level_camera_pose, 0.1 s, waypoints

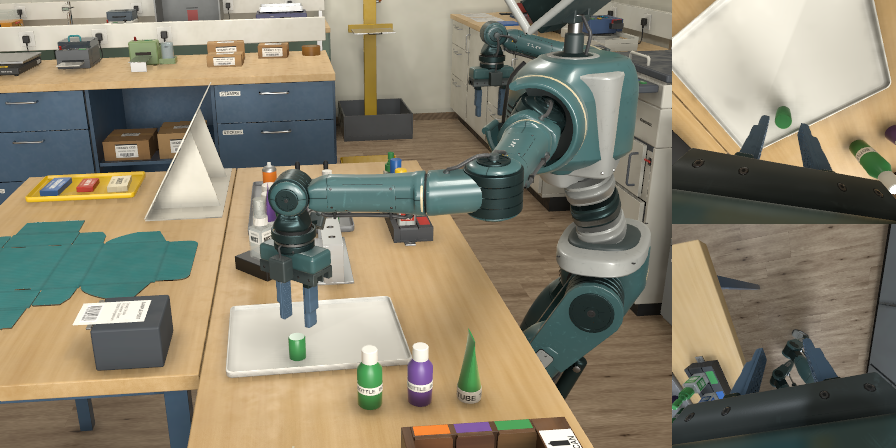R 409 459 2022, 0 100 0, 99 0 15, 52. L -75 571 1078, 0 100 1, 79 0 -61, 41. Base. Camera 650, -1 36 93, 100 2 0
R602615756500600500599500515052 L481643519500600501579500439041 B500500500

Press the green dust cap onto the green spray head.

R602615756500600500599500514052 L480646518500600500580500440041
